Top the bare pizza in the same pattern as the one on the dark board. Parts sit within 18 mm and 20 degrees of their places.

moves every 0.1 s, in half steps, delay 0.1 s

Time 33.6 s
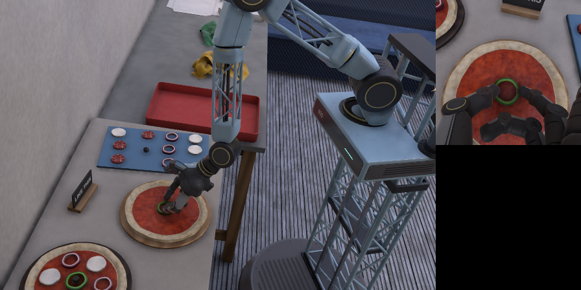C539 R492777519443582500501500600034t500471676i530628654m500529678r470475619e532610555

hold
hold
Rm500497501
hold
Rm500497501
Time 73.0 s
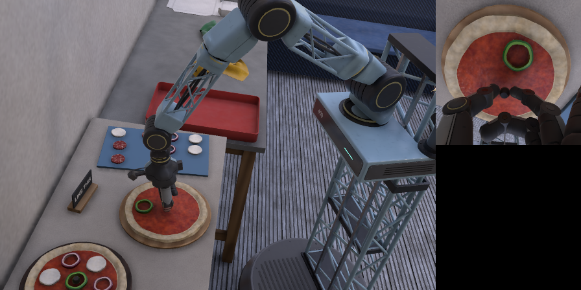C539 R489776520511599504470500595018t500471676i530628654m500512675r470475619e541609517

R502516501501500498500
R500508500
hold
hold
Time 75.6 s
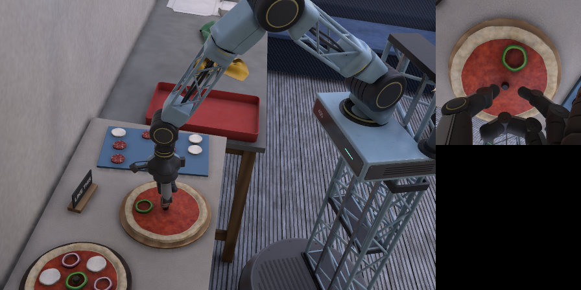C539 R487770519499600501474499597035t500471675i530628654m500529676r470475619e545602518

R487488501494510534500m500502502
R484492502492510534500
R482496501493510532500
R482500501495510533500
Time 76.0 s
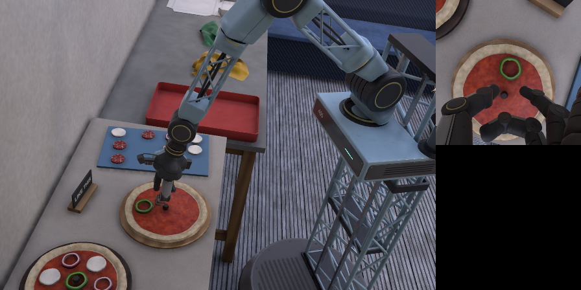C539 R483768519475597498482498598038t500471675i530628654m500532678r470475619e548596524

R481504499495510533500
R481506499493508532500e477514545
R481510499495508528500e475522535
R484512498494506524500e474526526
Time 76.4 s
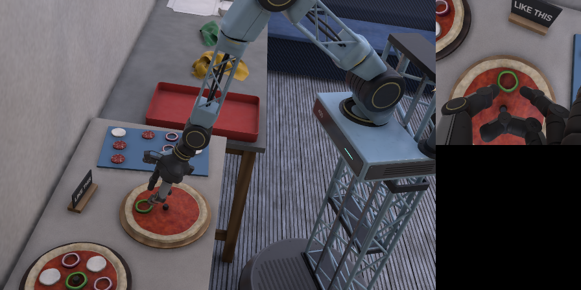C539 R479768519454589496489498599038t500471676i530628654m500532678r470475619e545597533

R487514499497504518500e477526519
R492516499497502512500
R497514501498502506500
R498506499
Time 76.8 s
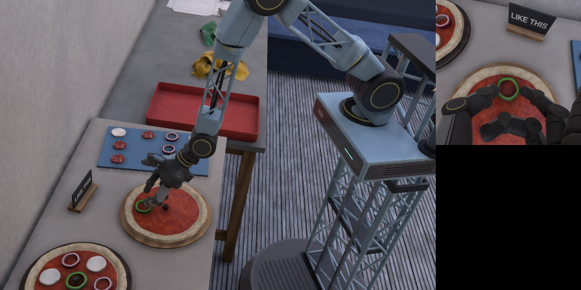C539 R476771519444583496492500600038t500471676i530628654m500532678r470475619e540602536

R500502500
hold
hold
R497508501
R494516500
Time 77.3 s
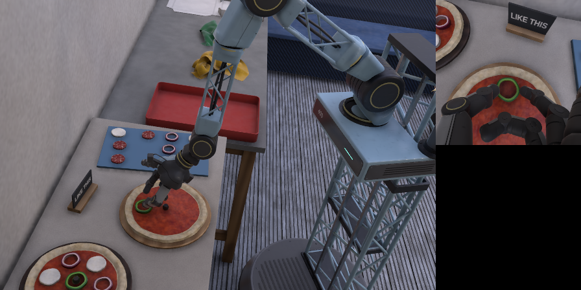C539 R476772519444582496492500600038t500471676i530628654m500532678r470475619e539603537

R494522500
R496522500
R497518501
R500512500
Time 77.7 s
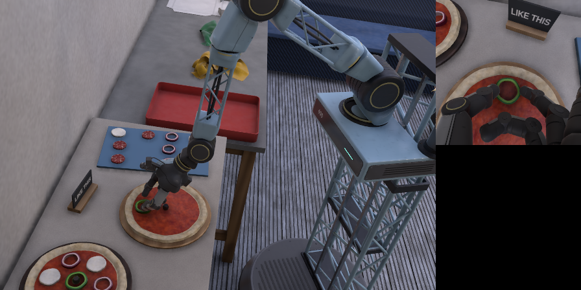C539 R475776519444583496492500600038t500471676i530628654m500532678r470475619e537607537

R500506500
hold
hold
Rm500496501
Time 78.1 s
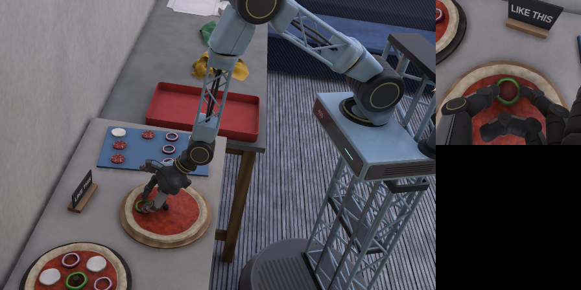C539 R475778519444583496492500600038t500471676i530628654m500532678r470475619e536608537

Rm500497501
Rm500497501
Rm500496501
Rm500496500
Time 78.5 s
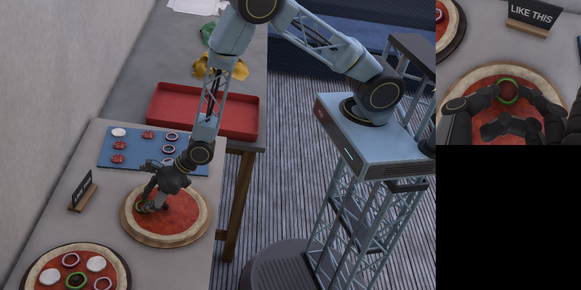C539 R475778519444583496492500600035t500471676i530628654m500529679r470475619e536608537

Rm500496500
Rm500495500
Rt500501501
R500500500t500502501
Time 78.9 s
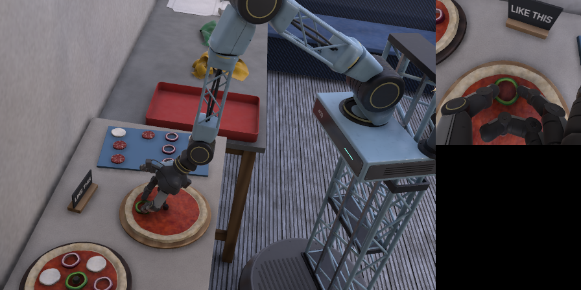C539 R475778519444582496492500600032t500470676i530628654m500526680r470475619e536608537

Rt500503501
Rt500504500
Rt500504499
hold
hold
R500500500
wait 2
R500498500
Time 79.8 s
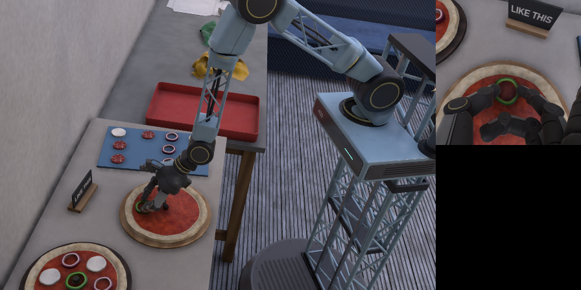C539 R475777519444582496492500600030t500472677i530628654m500526680r470475619e536608537

hold
hold
hold
R500498500
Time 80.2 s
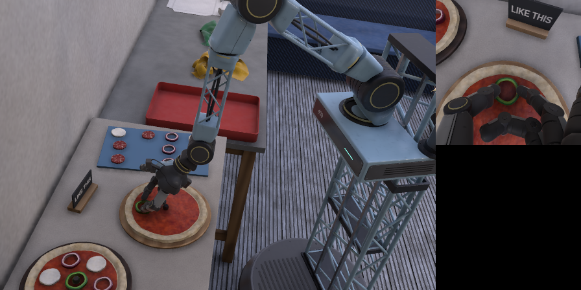C539 R475777519444583496492500600030t500472676i530628654m500526681r470475619e536608537

hold
R500496500
R500494500t500498499
R500490500t500496499
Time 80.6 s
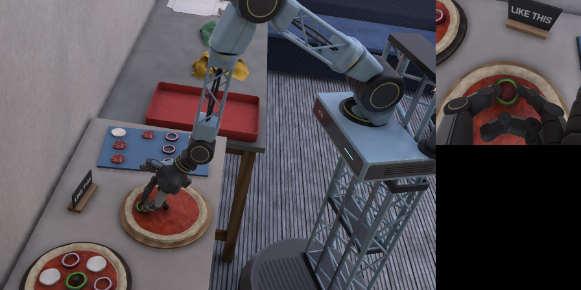C539 R475777519444583496492500600029t500473676i530628654m500526680r470475619e536607537

R500486500t500495498
R502480501t500497499m500498500
R504474500t500501500
R511474500t500502501
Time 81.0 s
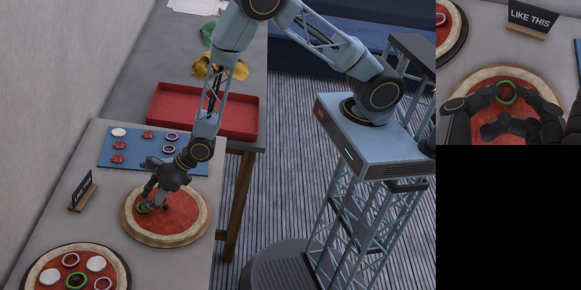C539 R475774519444582496492500600031t500469675i530628654m500523680r470475619e538605537

R515480500
R511488500
hold
R500500500
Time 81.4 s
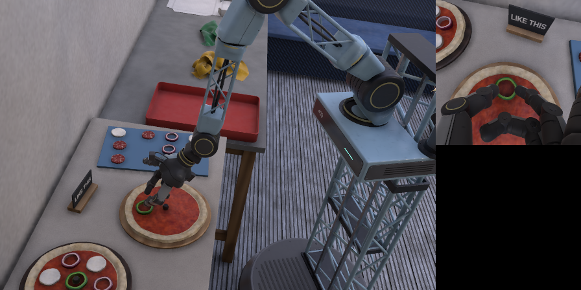C539 R477770519444582496492500600029t500471676i530628654m500523680r470475619e541601537

hold
Rm500503499
hold
Rm500503499
